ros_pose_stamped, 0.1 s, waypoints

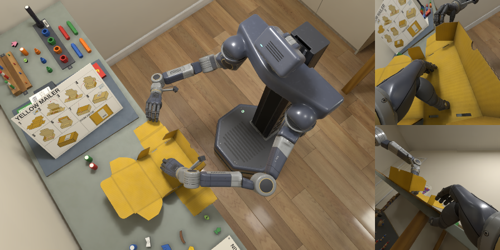R 531 -262 886, 63 68 -37, 17 34 92, 51, tips 15 14 125, 21 80 126, 4 79 126, -13 80 121, -27 82 109. L 599 13 896, 2 -2 -100, -23 97 -3, 96, tips 16 9 123, 21 -106 124, 4 -106 126, -13 -107 122, -28 -103 103. Base. Camera 680 344 2372, -16 -30 -94, -80 59 -5
right_pose: {position: {x: 0.5308, y: -0.2624, z: 0.8864}, orientation: {x: 0.260, y: 0.786, z: 0.511, w: 0.232}}
right_gripper: {position: 0.0506}
right_thumb: {thumb_x: 0.0149, thumb_y: 0.0139, thumb_z: 0.1246}
right_index: {index_x: 0.0215, index_y: 0.0797, index_z: 0.1257}
right_middle: {middle_x: 0.0040, middle_y: 0.0793, middle_z: 0.1256}
right_ring: {ring_x: -0.0128, ring_y: 0.0797, ring_z: 0.1214}
right_little: {little_x: -0.0272, little_y: 0.0825, little_z: 0.1089}
left_pose: {position: {x: 0.5993, y: 0.0132, z: 0.8955}, orientation: {x: -0.118, y: 0.993, z: -0.012, w: 0.007}}
left_gripper: {position: 0.0960}
left_thumb: {thumb_x: 0.0158, thumb_y: 0.0093, thumb_z: 0.1226}
left_index: {index_x: 0.0215, index_y: -0.1060, index_z: 0.1241}
left_middle: {middle_x: 0.0042, middle_y: -0.1062, middle_z: 0.1255}
left_ring: {ring_x: -0.0126, ring_y: -0.1072, ring_z: 0.1219}
left_little: {little_x: -0.0278, little_y: -0.1029, little_z: 0.1030}
base: {forward: 0.0000, left: 0.0000, turn_left: 0.000}

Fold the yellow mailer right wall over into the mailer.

right_pose: {position: {x: 0.5414, y: -0.2505, z: 0.9010}, orientation: {x: 0.261, y: 0.786, z: 0.509, w: 0.233}}
right_gripper: {position: 0.0537}
right_thumb: {thumb_x: 0.0149, thumb_y: 0.0119, thumb_z: 0.1246}
right_index: {index_x: 0.0214, index_y: 0.0821, index_z: 0.1257}
right_middle: {middle_x: 0.0040, middle_y: 0.0805, middle_z: 0.1256}
right_ring: {ring_x: -0.0128, ring_y: 0.0824, ring_z: 0.1214}
right_little: {little_x: -0.0276, little_y: 0.0848, little_z: 0.1089}
left_pose: {position: {x: 0.5984, y: 0.0147, z: 0.8856}, orientation: {x: -0.117, y: 0.993, z: 0.003, w: 0.002}}
left_thumb: {thumb_x: 0.0159, thumb_y: 0.0079, thumb_z: 0.1227}
left_index: {index_x: 0.0214, index_y: -0.1054, index_z: 0.1243}
left_middle: {middle_x: 0.0041, middle_y: -0.1025, middle_z: 0.1268}
left_ring: {ring_x: -0.0125, ring_y: -0.1067, ring_z: 0.1220}
left_little: {little_x: -0.0283, little_y: -0.1025, little_z: 0.1032}
base: {forward: 0.0006, left: 0.0001, turn_left: 0.000}
